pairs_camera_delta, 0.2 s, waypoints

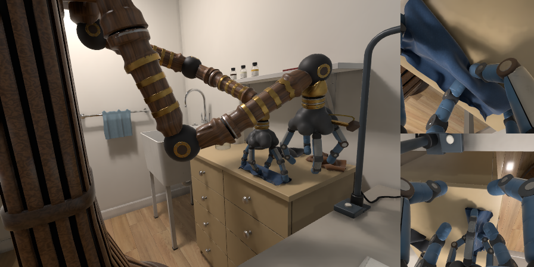R 361 82 655, 18 90 39, -95 6 32, 89, tips 0 -54 179, 54 0 179, 0 54 179, -54 0 179. L 264 155 862, 6 98 18, 86 -15 48, 14, tips 0 18 177, 116 0 177, 0 -15 176, -117 0 176. Base. Camera 494, -7 -98 -18

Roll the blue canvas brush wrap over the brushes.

R: thumb thumb_x=+0 thumb_y=+0 thumb_z=+0 index index_x=+0 index_y=+0 index_z=+0 middle middle_x=+0 middle_y=+0 middle_z=+0 ring ring_x=+0 ring_y=+0 ring_z=+0 | L: position x=+0 y=+1 z=+0 grip=-14 thumb thumb_x=+0 thumb_y=-5 thumb_z=-2 index index_x=+0 index_y=+0 index_z=-1 middle middle_x=+0 middle_y=+5 middle_z=-3 ring ring_x=+1 ring_y=+0 ring_z=+0 | base forward=+0 left=+0 turn_left=+0.0
